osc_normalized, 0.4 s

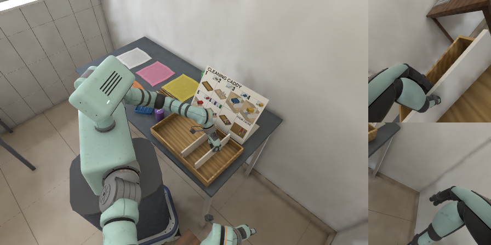R 365 -426 1002, 0 0 -100, 100 0 0, 81, tips 13 -10 103, 18 89 104, 3 90 105. L 471 -6 887, 3 -1 -100, -37 93 -2, 2, tips 13 -30 104, 18 -44 105, 4 -44 105. Base. Camera 133 -517 1858, 20 59 -78, 95 -32 0

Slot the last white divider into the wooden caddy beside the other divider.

[0.000, 0.000, 0.000, 0.000, 0.000, 0.000, -1.00, 0.000, 0.000, 0.000, 0.000, 0.000, 0.000, 0.000, 0.000, 0.000, -0.004, 0.000, -0.094, 0.000, 0.000, 0.000, 1.00, 0.000, 0.000, 0.000, 0.000, 0.000, 0.000, 0.000, 0.000, 0.000, 0.000, 0.000, 0.000]
